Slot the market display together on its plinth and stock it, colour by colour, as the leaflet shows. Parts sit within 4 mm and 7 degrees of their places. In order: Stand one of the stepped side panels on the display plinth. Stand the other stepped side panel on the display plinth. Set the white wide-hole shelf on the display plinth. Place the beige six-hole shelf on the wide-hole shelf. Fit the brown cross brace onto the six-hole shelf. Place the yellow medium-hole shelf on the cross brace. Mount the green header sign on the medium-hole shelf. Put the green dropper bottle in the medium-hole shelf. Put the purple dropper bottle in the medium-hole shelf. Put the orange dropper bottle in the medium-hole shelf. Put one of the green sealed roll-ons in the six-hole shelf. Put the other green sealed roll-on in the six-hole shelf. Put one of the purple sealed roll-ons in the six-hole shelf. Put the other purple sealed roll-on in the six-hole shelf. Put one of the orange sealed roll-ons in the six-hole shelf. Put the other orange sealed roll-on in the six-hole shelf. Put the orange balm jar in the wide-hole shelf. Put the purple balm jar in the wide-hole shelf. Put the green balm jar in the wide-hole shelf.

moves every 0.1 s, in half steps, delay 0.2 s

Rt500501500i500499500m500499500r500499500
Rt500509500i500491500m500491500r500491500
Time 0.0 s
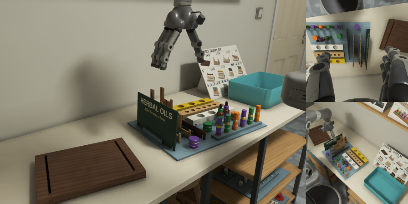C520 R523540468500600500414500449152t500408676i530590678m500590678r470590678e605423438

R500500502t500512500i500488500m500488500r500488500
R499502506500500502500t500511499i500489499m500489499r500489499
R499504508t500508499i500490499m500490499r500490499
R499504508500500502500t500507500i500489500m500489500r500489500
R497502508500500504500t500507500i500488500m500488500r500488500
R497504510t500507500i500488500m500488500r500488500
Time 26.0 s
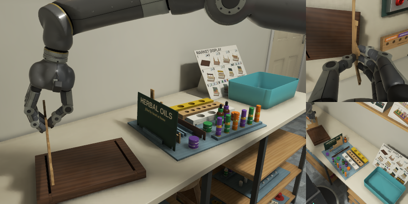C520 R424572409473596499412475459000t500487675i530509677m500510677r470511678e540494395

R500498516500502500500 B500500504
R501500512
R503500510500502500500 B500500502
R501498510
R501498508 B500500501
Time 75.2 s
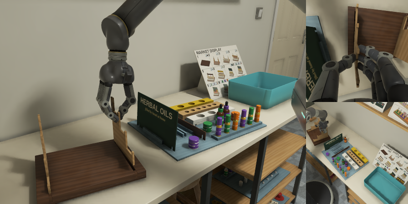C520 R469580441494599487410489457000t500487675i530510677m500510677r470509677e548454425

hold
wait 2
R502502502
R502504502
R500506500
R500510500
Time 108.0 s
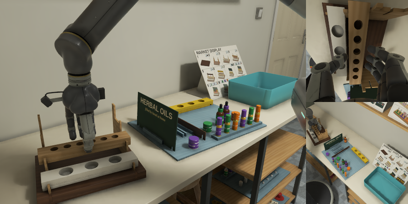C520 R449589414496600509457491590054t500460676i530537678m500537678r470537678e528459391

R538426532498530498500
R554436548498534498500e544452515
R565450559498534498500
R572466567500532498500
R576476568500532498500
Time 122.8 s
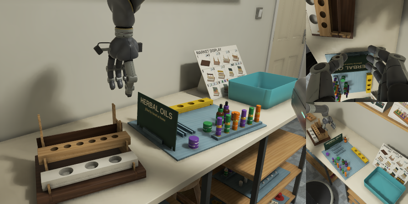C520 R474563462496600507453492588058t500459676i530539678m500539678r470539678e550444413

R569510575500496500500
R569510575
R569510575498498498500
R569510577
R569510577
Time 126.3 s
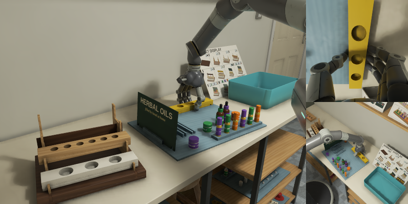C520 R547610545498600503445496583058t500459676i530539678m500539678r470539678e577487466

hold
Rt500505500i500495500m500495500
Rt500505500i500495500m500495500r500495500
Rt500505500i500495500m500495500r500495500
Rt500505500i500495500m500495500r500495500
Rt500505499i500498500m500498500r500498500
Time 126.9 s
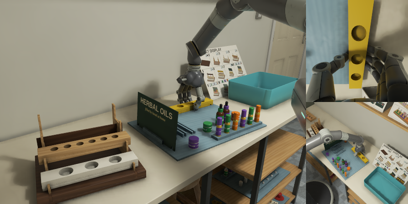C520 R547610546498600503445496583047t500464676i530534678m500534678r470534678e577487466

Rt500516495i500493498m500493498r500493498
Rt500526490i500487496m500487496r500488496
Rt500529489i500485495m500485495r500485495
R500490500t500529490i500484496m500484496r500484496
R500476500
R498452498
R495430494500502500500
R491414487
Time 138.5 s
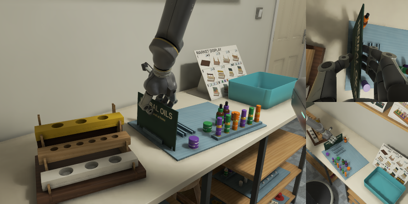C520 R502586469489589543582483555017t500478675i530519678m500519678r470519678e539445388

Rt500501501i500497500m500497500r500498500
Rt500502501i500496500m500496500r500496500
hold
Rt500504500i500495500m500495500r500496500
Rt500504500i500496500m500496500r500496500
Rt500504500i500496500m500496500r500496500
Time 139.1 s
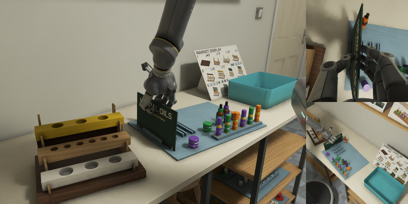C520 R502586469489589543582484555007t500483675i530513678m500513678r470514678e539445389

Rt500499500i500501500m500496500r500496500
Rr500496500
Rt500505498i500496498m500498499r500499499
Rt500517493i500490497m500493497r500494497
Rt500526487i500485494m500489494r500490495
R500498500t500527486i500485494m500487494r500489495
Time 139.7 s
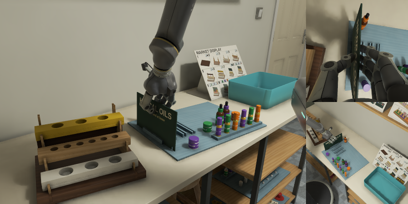C520 R502586469489589543582484555002t500483676i530512678m500509678r470508678e540445388

R500486500i500484493m500486493
R502470500
R502460500500494498500
R500452500498488498500e543464511
R496440498496482496500e559454522
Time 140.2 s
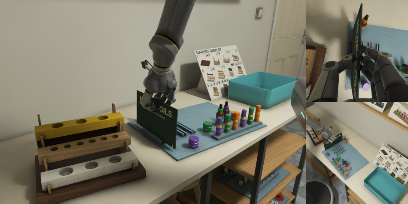C520 R502583469489589543582484554000t500487675i530510678m500508678r470506676e541443388

R491430495495476494500e569452525
R483426492493472495500e569456523
R477428490494470497500e565464521
R470432487496470496500e556470518
R468438483496470496500e546478513
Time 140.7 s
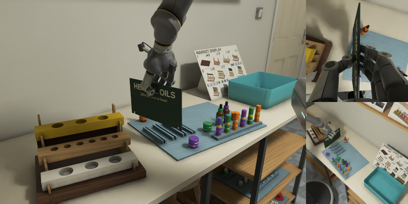C520 R500567468485591538570483570000t500487675i530509677m500508677r470507676e557432392

R460442480496470498500
R455448477496470498500
R449450475496470498500
R445454474496470500500
R440458470496470500500
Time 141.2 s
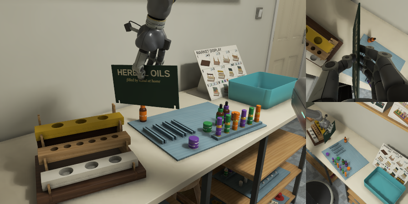C520 R490550462477593529546484587000t500487675i530509677m500508677r470507676e568426395

R438462467498470500500
R434466467498470502500
R430470463498470504500
R430472465498470504500
R432474465500470504500t500524487i500487494r500488495
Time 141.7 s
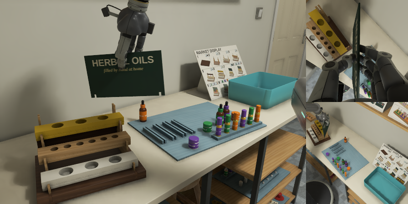C520 R473539454470594519519486597000t500487675i530509677m500508677r470507676e568426397

R434480467500470504500
R438486467500468504500
R442494470501470506500
R447498474501472508500
R453504477503472508500
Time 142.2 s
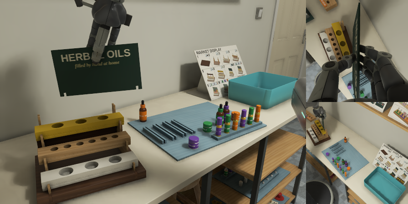C520 R454533444464593509490486599000t500487675i530509677m500508677r470507677e562430400

R462512480503474506500
R470520485501476506500
R479528490501478506500
R487530495503482506500
R494532497503486506500
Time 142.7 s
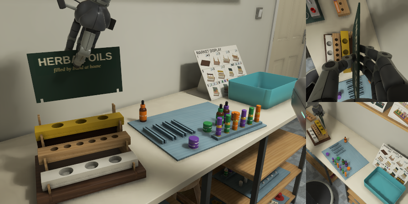C520 R442535437458591501466483593000t500487675i530509677m500508677r470507677e557435406

R498524496500492504500
R500514500
hold
hold
hold
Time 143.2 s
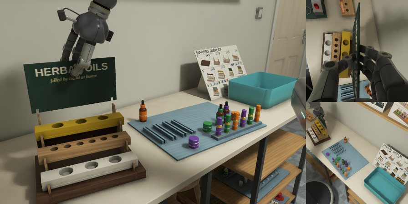C520 R439542436455589497457481588000t500487675i530509677m500508677r470507677e556438410

R500500500498502500500
R500502500496504498500
R500502502496506498500t500524488r500487494
R500500502496506498500
R500500500498504498500
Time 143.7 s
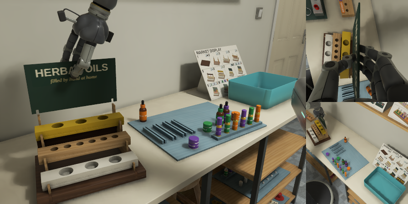C520 R439543436455589496459483589000t500487675i530509677m500508677r470507677e555438410

hold
R500500500500502500500
hold
hold
hold
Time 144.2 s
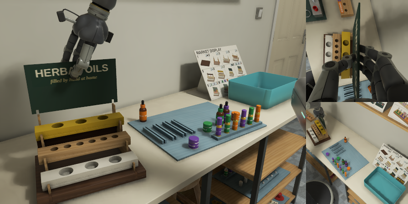C520 R439543436456590496461484591000t500487675i530509677m500508677r470507676e555438410

hold
R500500500
R500504500
R500508500
R502510500
R502510500
R500510500
R500512500
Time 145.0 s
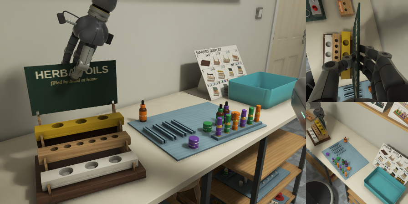C520 R439544436456590496461484591000t500487675i530509677m500508677r470507676e554439410

R500512500
R500510500
R500508500
R502510500
R502510500
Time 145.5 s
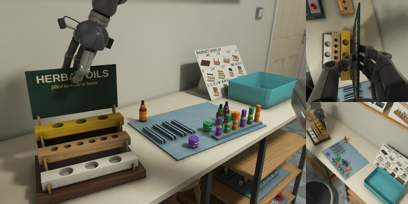C520 R439547436456590496461485591000t500487675i530509677m500508677r470507676e553440411

R500510500
R500510500
R500512500r500486493
R500510500
R500510500
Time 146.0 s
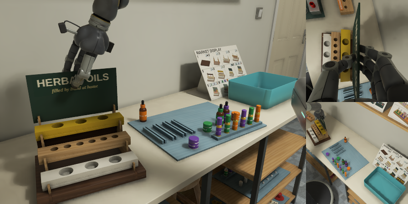C520 R439551436456589496461485591000t500487675i530509677m500508677r470507676e552441412

R500510500
R500508500
R500506500
R500506500
R500506500
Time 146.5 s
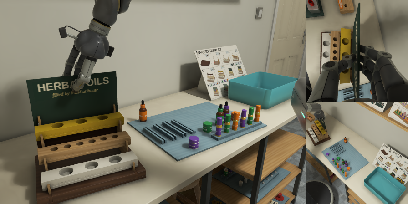C520 R439554436456590496461485591000t500487675i530509677m500508677r470507676e551442412

hold
hold
R500500500t500522490i500488495m500487494
Rt500512496i500497500m500494498r500496499
Rt500491506i500529508m500518506r500527508
Rt500457510i500573504m500551508r500574505
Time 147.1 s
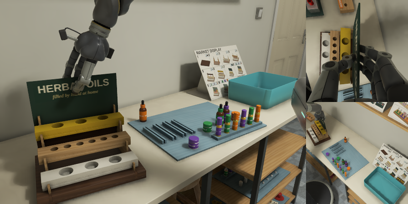C520 R439555436456590496461484591000t500487675i530509677m500508677r470507676e551443413

Rt500430504i500598487m500563505r500599490
Rt500435499i500589472m500564496r500591475
Rt500454492i500554473m500542491
Rt500475492m500523493r500524484
Rt500487495i500509493r500509493
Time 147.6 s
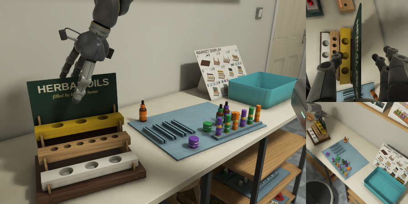C520 R439555436456589496461484591111t500433684i530599674m500568685r470598675e551443413

Rt500494497m500501499r500504496
R502490500t500506498m500490499
R500476500t500509499m500489500
R502458500t500510499m500489500
R504448502500500498500t500509499m500489500
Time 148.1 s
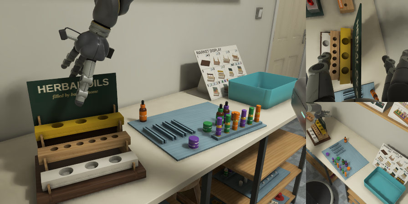C520 R439555436456590496461485591152t500410677i530625657m500589678r470623658e551442413

R519446508501500494500t500508500m500489500
R540450518503500490500t500506500m500489500
R563464527503498488500t500506500m500489500
R580480536503498488500t500506500m500489500
R589492541505498487500t500507500m500489500e545476503
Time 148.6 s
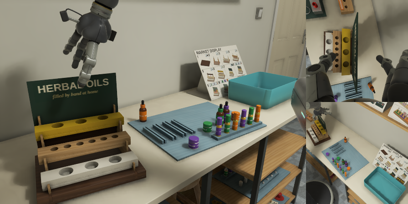C520 R444541438459591498461485591120t500425676i530625657m500568678r470624657e556437409

R591502540505500487500t500508500m500489500
R591508540503500488500t500509500m500489500
R591512540503498488500t500509500m500488500
R591516540503498488500t500509500m500488500
R589516541503500488500t500509500m500488500
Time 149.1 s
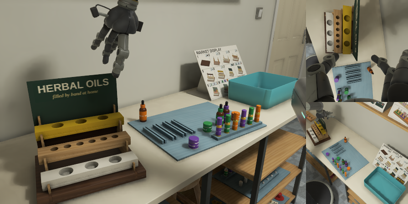C520 R468539449469595501458486590095t500434677i530625657m500552678r470624657e568430408

R589518541503500488500t500509500m500488500
R589520539503500490500t500509500m500488500
R589522539503500490500t500509499m500487499
R589522539503498490500t500511499m500494499
R589522539503498490500t500512500m500495500
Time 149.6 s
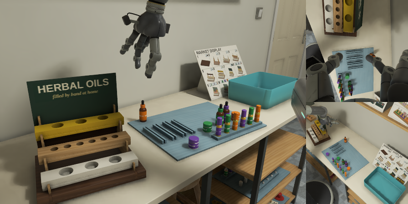C520 R493544460478597503456487589065t500446677i530625657m500535678r470624657e577426408

R589522539503500490500t500512500
R587522539503500490500t500512500
R587524539503500490500t500512500
R589526539503500488500t500504499i500499501m500493498r500499501
R587526539503498488500t500501500i500499500m500499500r500501500
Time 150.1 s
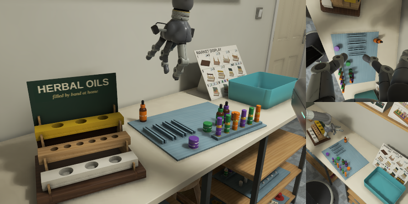C520 R518550471486599506454488588042t500462676i530625657m500527678r470624657e583425409

R586528537503498490500t500502499m500498499
R585530537503500490500t500510498i500498502m500489497r500496504
R585534537503500490500t500505500i500503497m500502500r500499501
R583538537505500489500t500501500m500499500
R581542537505500487500t500500501i500505496m500508502
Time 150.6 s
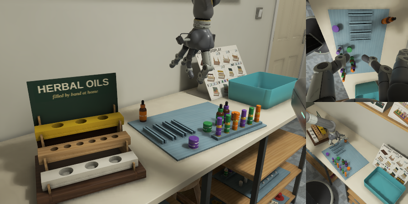C520 R540557481495600508453491588033t500467676i530621661m500524677r470625657e586425413

R578548534503498488500
R570556531503498488500m500504501
R563564527505500487500
R542560518505500489500
R521552510
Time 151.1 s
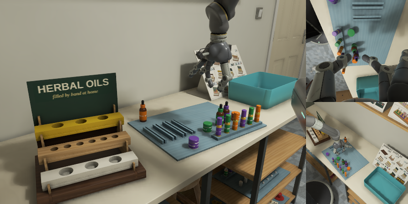C520 R562569491505599511451493587030t500472676i530624658m500525678r470624657e585430423

R506536503504500496500
R502520500
R500508498
hold
R500500500
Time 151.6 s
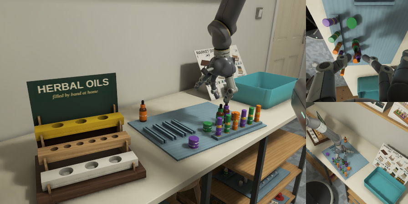C520 R571583495512598513450495587031t500472676i530625657m500526678r470624657e580436430

hold
hold
R500508500
R500520500
R500534498
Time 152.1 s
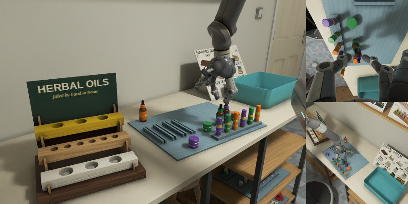C520 R571584495512598513450494587031t500472676i530625657m500526678r470624657e580436430

R500544498
R500544500
R500536500
R500524500
R500512500
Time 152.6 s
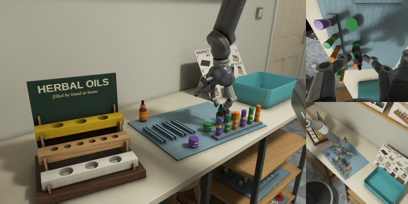C520 R571593495512598513450495587031t500472676i530625657m500526678r470624657e576441435

R500504500
hold
hold
Rt500505500m500495500
hold
Rm500495500
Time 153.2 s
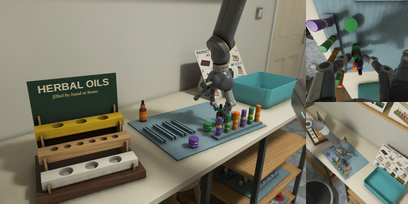C520 R571596495512598513450494587031t500472676i530625657m500526678r470624657e575443437

Rt500505500m500495500
Rt500505500m500495500
Rm500495500
Rt500502499i500499501m500496498
Rt500506497i500495505m500489495r500497503
R500502500t500510496i500493506m500483493r500493506
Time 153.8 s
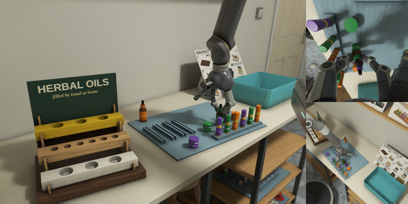C520 R571596495512598513450494587018t500478676i530625657m500520679r470624657e575443437

Ri500492506m500483493r500491508
R500494500500498500500t500511496i500490508r500492507
R500482500i500493505m500484494r500492506e517486494
R500462498498496500500i500496503r500492505e525476485
R498438496498490500500r500494504e531462468
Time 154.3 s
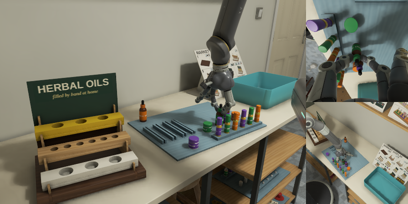C520 R571597495512598513450494587016t500479675i530615665m500518677r470618663e575443437

R491420495498484500500i500497502r500494504e537454456
R487408491498480500500i500498501r500492505e539452448
R478404486496478500500r500494503
R469406477496478500500i500499500r500497502
R459412470496476500500i500497502r500498501
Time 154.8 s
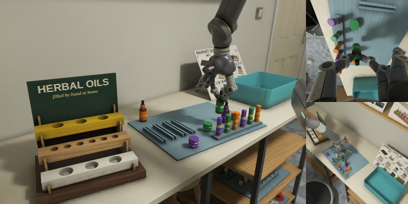C520 R569578494510599514440495580016t500479675i530607671m500518677r470606671e584433427

R446422464496476500500i500495503r500497501
R435432457498476500500i500495503r500499500
R428444451498476500500i500498501r500498501
R424456448496476500500i500499500r500496501
R420468446496478500500i500499500r500496502
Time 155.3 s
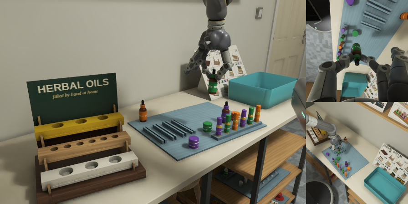C520 R558557486507599514425496566016t500479675i530604673m500518677r470600674e591423411

R418476447498480500500i500498501r500497501
R416480445498480502500i500496502r500498501
R415484443498480502500
R415486443498482500500
R415486443498482500500
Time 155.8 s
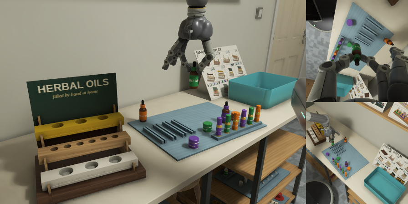C520 R534547470503599513412496547016t500479675i530600674m500518677r470596676e589421403

R415484443500480502500i500498501
R417484443500480502500
R417486443500482502500
R417486443498482502500
R417486443498480502500
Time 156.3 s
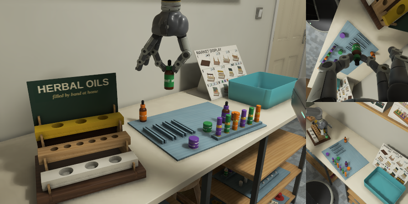C520 R511542453500599513405496529016t500479675i530597676m500518677r470595676e583422401

R417484443500480500500
R415484443500480500500
R415486443500480502500
R418486445500482504500e462518506
R418484445500482502500
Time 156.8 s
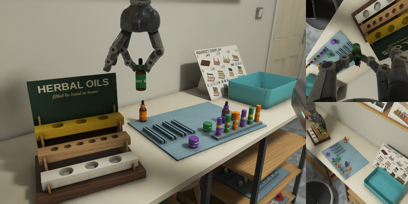C520 R490539439498599513401496513016t500479675i530597676m500518677r470595676e573425401

R418486445500480502500
R415488443502480502500
R414492447502478502500
R410500453502476502500
R407514462502474502500
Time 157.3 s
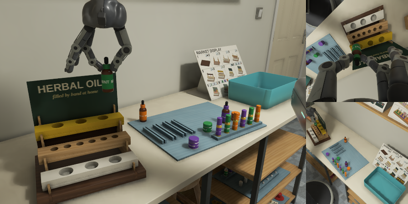C520 R464535421494599513400495493016t500479675i530597676m500518677r470595676e560432401

R408528472502474504500
R414544489502472504500
R424558508502470504500
R438570525502472504500
R453572533502478504500
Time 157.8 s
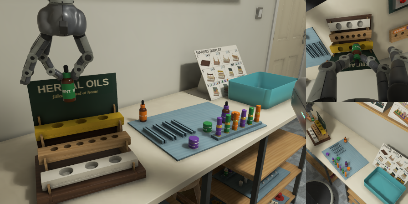C520 R439540412491599513405495468016t500479675i530597676m500518677r470595676e541446401

R471560533502484504500
R485544528502488504500
R494526517
R499512508500498502500
hold
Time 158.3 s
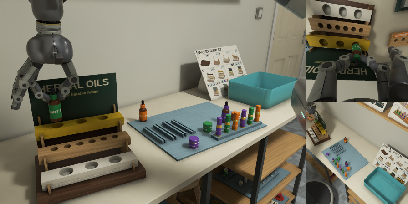C520 R427557419487598512413495450016t500479675i530597676m500518677r470595676e531461405

hold
R500500500
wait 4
R500502498
R500504498500500498500
R500508498
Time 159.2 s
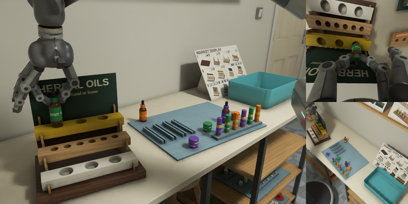C520 R427559420486598512414494450016t500479675i530597676m500518677r470595676e531461406

R500510500
R500510500
R502510500
R500510500
R500510502
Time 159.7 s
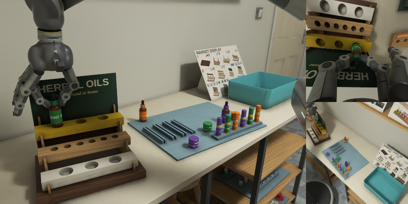C520 R427561420487598512414495450016t500479675i530597676m500518677r470595676e530463406

R500508500
R500508500
R500506500
R502506500
R502506500
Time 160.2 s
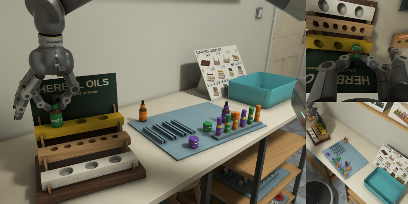C520 R427564420487598512414495450016t500479675i530597676m500518677r470595676e529464406

hold
hold
Rm500486495
R500498500t500505498m500493498
Rt500499500m500500501
R500496500t500498500m500501500
